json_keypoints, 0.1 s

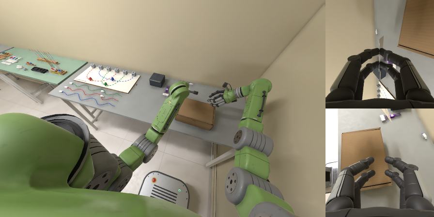R 674 -138 157, 11 66 -74, 99 -17 0, 23, tips 18 -20 147, 18 19 147, -18 20 147, -18 -19 147. L 672 62 207, 79 -2 -61, -61 1 -80, 0, tips 19 4 145, 18 -7 146, -18 -6 146, -18 4 145. Base. Head 19 53. Camera 105 23 718, 57 19 -80, 32 -95 0
{"right": {"points": [660.1, -217.2, 246.1, 652.4, -134.5, 156.9, 695.0, -141.9, 156.8], "thumb": [18.4, -19.8, 147.0], "index": [18.4, 19.4, 146.7], "middle": [-18.4, 20.2, 146.6], "ring": [-18.4, -19.5, 146.6]}, "left": {"points": [576.3, 64.2, 279.5, 665.6, 62.4, 198.7, 677.7, 62.1, 214.6], "thumb": [18.5, 3.9, 145.3], "index": [18.4, -6.8, 145.6], "middle": [-18.4, -6.3, 145.9], "ring": [-18.4, 4.4, 144.9]}, "base": [0.0, 0.0, 0.000], "head": [0.324, 0.929]}

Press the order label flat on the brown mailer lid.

{"right": {"points": [660.0, -217.1, 246.3, 652.1, -134.4, 157.0, 695.1, -141.9, 156.9], "thumb": [18.4, -20.0, 147.0], "index": [18.4, 19.8, 146.8], "middle": [-18.4, 20.5, 146.5], "ring": [-18.4, -19.8, 146.7]}, "left": {"points": [559.6, 20.2, 279.1, 647.5, 17.2, 196.9, 660.0, 16.9, 212.7], "thumb": [18.5, -9.2, 138.3], "index": [18.4, 16.1, 132.6], "middle": [-18.4, 17.6, 132.0], "ring": [-18.4, -13.7, 134.9]}, "base": [0.1, 0.1, 0.000]}
